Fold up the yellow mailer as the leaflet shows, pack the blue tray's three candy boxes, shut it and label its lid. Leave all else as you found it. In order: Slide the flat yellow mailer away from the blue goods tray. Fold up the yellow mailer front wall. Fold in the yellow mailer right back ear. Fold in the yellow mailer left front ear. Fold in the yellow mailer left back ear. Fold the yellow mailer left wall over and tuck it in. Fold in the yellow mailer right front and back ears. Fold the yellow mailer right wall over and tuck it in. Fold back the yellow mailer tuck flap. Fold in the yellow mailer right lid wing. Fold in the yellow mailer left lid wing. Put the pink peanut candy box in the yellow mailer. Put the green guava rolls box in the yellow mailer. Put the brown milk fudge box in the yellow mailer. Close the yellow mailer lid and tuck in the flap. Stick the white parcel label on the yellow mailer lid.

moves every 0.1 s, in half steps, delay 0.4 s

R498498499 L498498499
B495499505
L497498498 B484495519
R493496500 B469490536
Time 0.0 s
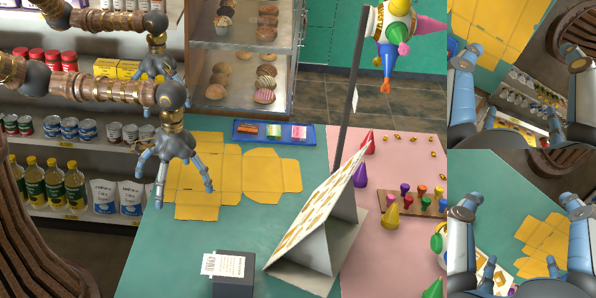C534 R471738565500600500528500596196t500390679i609500679m500609679r391500679e371673593 L450730675500600500472500404195t500610679i610500679m500390679r390500679e357673720

B457485550
B451483556
B451483556
B458486549
B470489536
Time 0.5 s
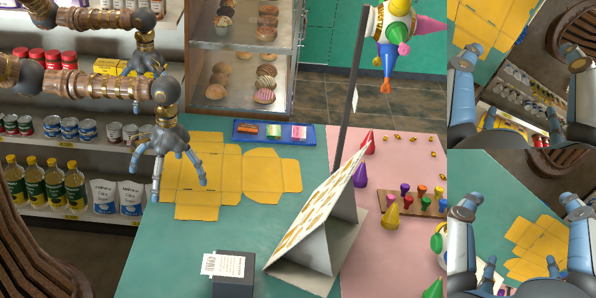C534 R463739576499600500521500598196t500390679i609500679m500609679r391500679e362673595 L433731684499600500479500402195t500610679i610500679m500390679r390500679e341673721

B486494519
R511506498
hold
hold
hold
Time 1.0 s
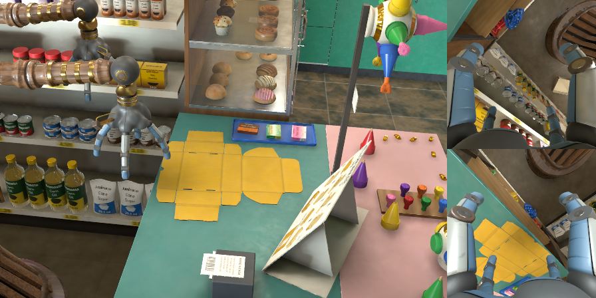C534 R435737598501600500503500600196t500390679i609500679m500609679r391500679e334673600 L387730699501600500497500400195t500610679i610500679m500390679r390500679e289674719

hold
hold
hold
hold
hold
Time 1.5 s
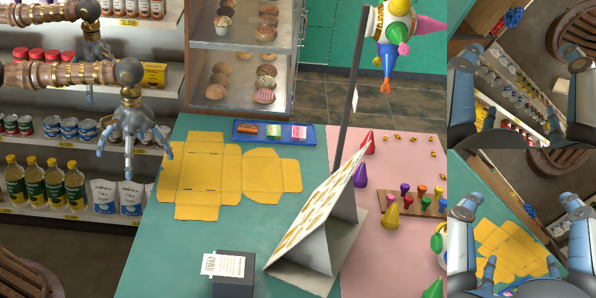C534 R438738598500600500503500600196t500390679i609500679m500609679r391500679e333673600 L389730699500600500497500400195t500610679i610500679m500390679r390500679e287673719

hold
hold
R497496498
R501496498501500498500
R506496502504502498500e508502495
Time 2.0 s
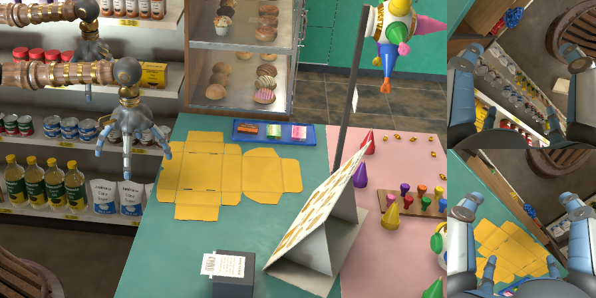C534 R437738598500600500503500600196t500390679i609500679m500609679r391500679e333673600 L388730699500600500497500400195t500610679i610500679m500390679r390500679e287673719

R511494505504502498500e510504495
R514494504504502498500e513504494
R516492505505502496500e513504492
R517488506508502495500e514504490
R520488506508504495500e517506489
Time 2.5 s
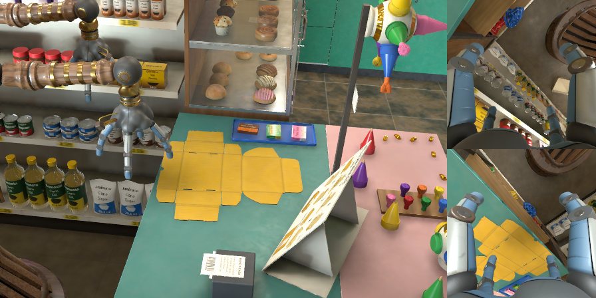C534 R438737599501600501504499600196t500390679i609500679m500609679r391500679e333674599 L388730699500600500497500400195t500610679i610500679m500390679r390500679e287673719

R522488507508504495500e519508489
R524486511510504495500e519508489
R526486512510504495500e520508484
R526486512510504495500e521510483
R526484512512504496500e522510481
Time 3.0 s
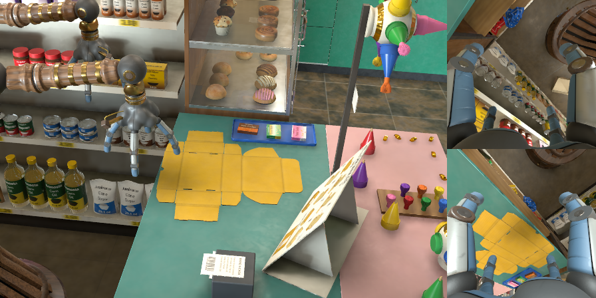C534 R444735601504600506506493600196t500390679i609500679m500609679r391500679e337675597 L388730699500600500497500400195t500610679i610500679m500390679r390500679e287673719

R526484515513502494500e523512479
R526484515513502494500e522512476
R523484515514504497500e524514475
R522484517516504498500e525514473
R521486516516502498500e524516470
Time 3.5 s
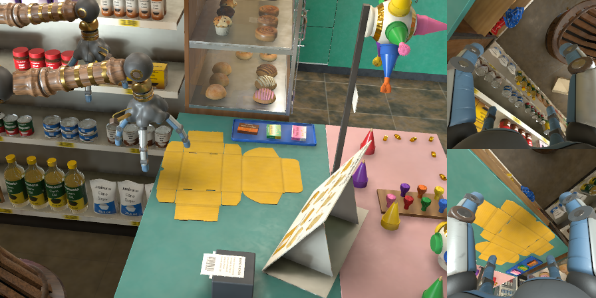C534 R452731606508598516510483598196t500390679i609500679m500609679r391500679e342678592 L388730699500600500497500400195t500610679i610500679m500390679r390500679e287673719

R517486518516502498500e524516470
R512488518517502499500e524516468
R510490518518500502500e523516465
R504494517517500504500e524516463
R498496518517500506500e522518462
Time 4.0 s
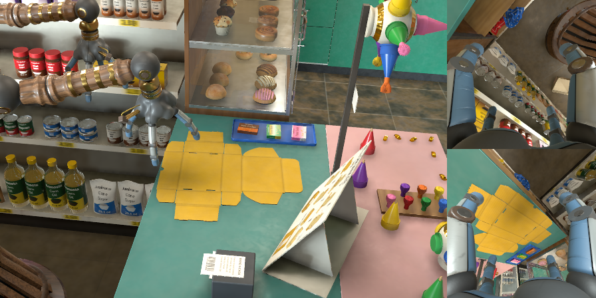C534 R459727612511595528512471595196t500390679i609500679m500609679r391500679e349682585 L388730699500600500497500400195t500610679i610500679m500390679r390500679e287673719

R492498519516500508500e522518459
R488502518516498508500e520518458
R483504515517498511500e517518456
R481504511517498514500e518516454
R480504509516498513500e517516456
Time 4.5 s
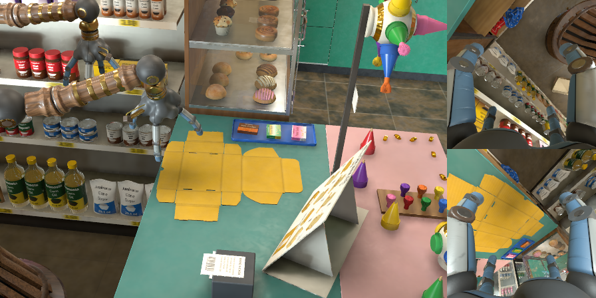C534 R461726618508591541514458590196t500390679i609500679m500609679r391500679e355687575 L388730699500600500497500400195t500610679i610500679m500390679r390500679e287673719

R480500506514498511500e516514458
R484496502512498510500e517512459
R489492498512500508500e519508460
R496488495510500507500e518506462
R504482491508500503500e521502464
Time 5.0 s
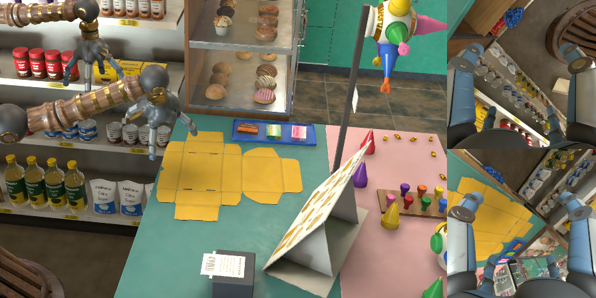C534 R456727623497585553518448584196t500390679i609500679m500609679r391500679e359692563 L388730699500600500497500400195t500610679i610500679m500390679r390500679e287673719

R508480488507500500500e520502465
R510476488506502499500e520500465
R511474486504502498500e522500466
R513472484505502496500e522500466
R511474486505500496500e520498465
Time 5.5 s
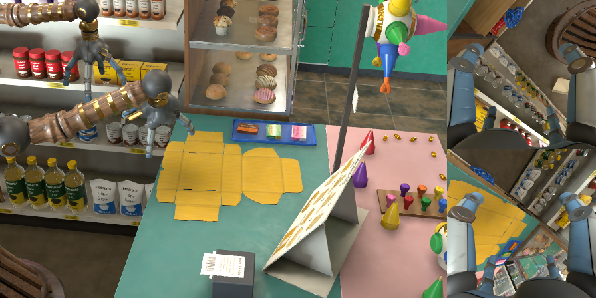C534 R455724622493580560521443579196t500390679i609500679m500609679r391500679e363695552 L388730699500600500497500400195t500610679i610500679m500390679r390500679e287673719

R507474490504500498500e520496465
R502472494503502499500e520496465
R494470501504502501500e520494465
R489468510505502503500e522492466
R483466515504502505500e524490470
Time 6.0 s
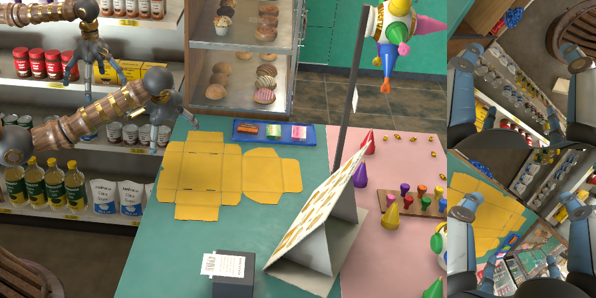C534 R459717619496578562520440577196t500390679i609500679m500609679r391500679e368696542 L388730699500600500497500400195t500610679i610500679m500390679r390500679e287673719

R476466522502502508500e525488473
R468468527501502510500e526486474
R465470525499502509500e528484475
R464470522497500508500e532480476
R466470516496496507500e538474475
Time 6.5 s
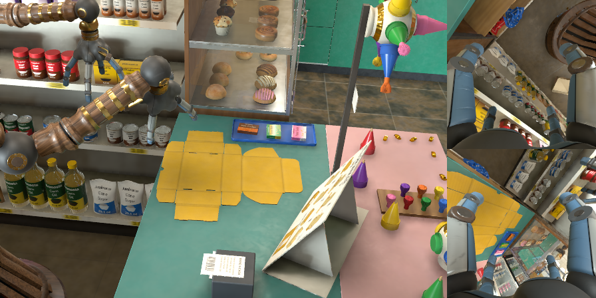C534 R456709622495576564524438575196t500390679i609500679m500609679r391500679e373694532 L388730699500600500497500400195t500610679i610500679m500390679r390500679e287673719

R470472509491494503500e544466473
R477474499487492501500e549460472
R485476486483490496500e552454467
R495478468482486491500e554448461
R504480450480484487500e552444453
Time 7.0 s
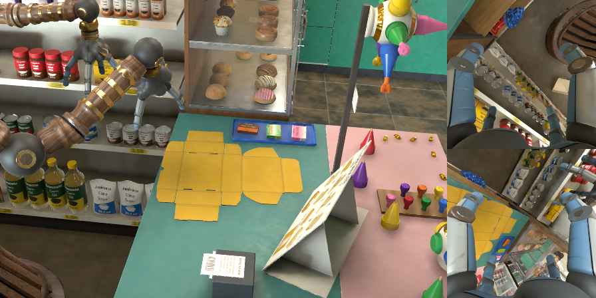C534 R447701629490579561529444577196t500390679i609500679m500609679r391500679e381690525 L388730699500600500497500400195t500610679i610500679m500390679r390500679e287673719

R511486436479482484500e546446444
R516492424481482481500e535452439
R515498419485482483500e524462437
R512500419487480484500e517468437
R512502419488480485500e510472437
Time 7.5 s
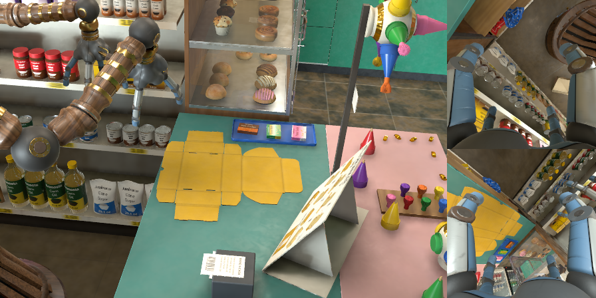C534 R446696620491589545515457589196t500390679i609500679m500609679r391500679e394678513 L388730699500600500497500400195t500610679i610500679m500390679r390500679e287673719

R509504420489482488500e503476440
R504506421489482488500e498480441
R500508423490482489500e495482442
R497510424489484491500e492482442
R494512425490484493500e491482444
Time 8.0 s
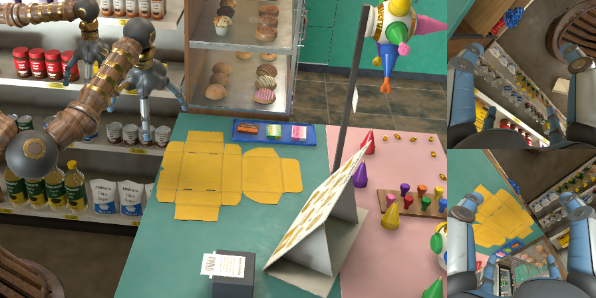C534 R450697598500595532492468594196t500390679i609500679m500609679r391500679e399669494 L388730699500600500497500400195t500610679i610500679m500390679r390500679e287673719

R493512426490482493500e488482445
R489512429490484493500e484484447
R485512431489484495500e483484449
R485514431491484496500e482484450
R483514434492486497500e481486452
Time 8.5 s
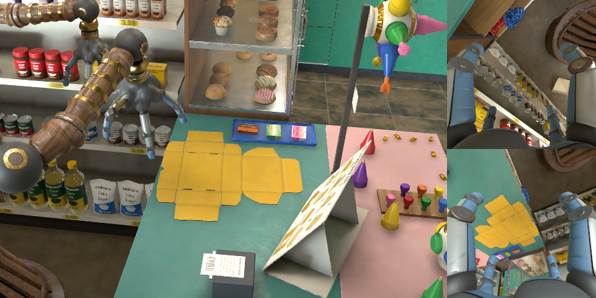C534 R450700577505597523473479594196t500390679i609500679m500609679r391500679e396664477 L388730699500600500497500400195t500610679i610500679m500390679r390500679e287673719

R479514436491486499500e481486456
R478514438491486499500e480486458
R477514440491486499500e478488460
R475514443492488502500e479488463
R473514446492488502500e478488464
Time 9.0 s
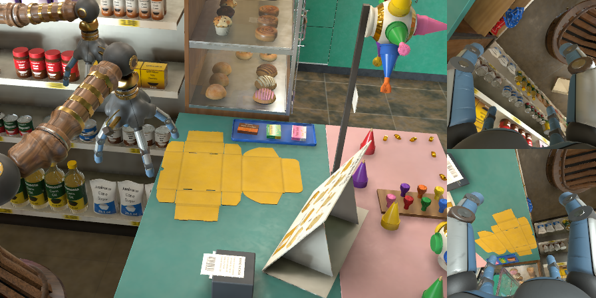C534 R447705558507599516458489590196t500390679i609500679m500609679r391500679e390661461 L388730699500600500497500400195t500610679i610500679m500390679r390500679e287673719

R474514448493488500500e477488466
R474512452494488501500e477490469
R475512455493490503500e480490472
R474512459493490503500e480492475
R476510460496492502500e480492475
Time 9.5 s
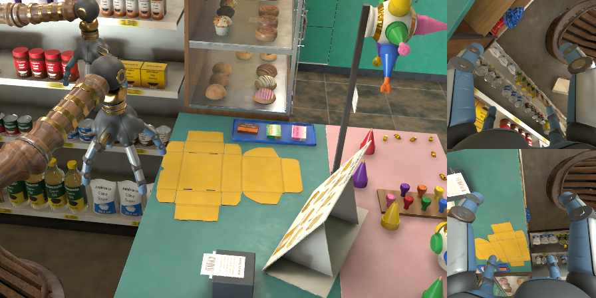C534 R440709542506599509446496584196t500390679i609500679m500609679r391500679e383658449 L388730699500600500497500400195t500610679i610500679m500390679r390500679e287673719

R475510462496492502500
R476508468496492502500
R476508470496494502500
R480508472496494502500
R480506475498494503500
